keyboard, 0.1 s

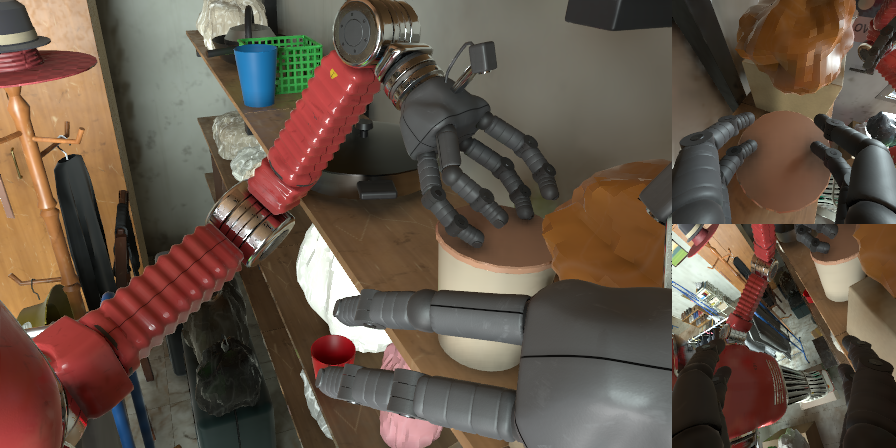R 72 216 209, -35 65 67, 90 42 6, 126, tips 18 -74 147, 18 74 147, -18 74 147, -18 -74 147. L 167 235 451, 52 58 -62, -77 1 -64, 66, tips 18 41 147, 18 -41 147, -18 -40 148, -18 41 147. Camera 1961, 0 49 87, 100 0 0

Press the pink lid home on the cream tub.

L> a1 r2 middle 0 -1 0
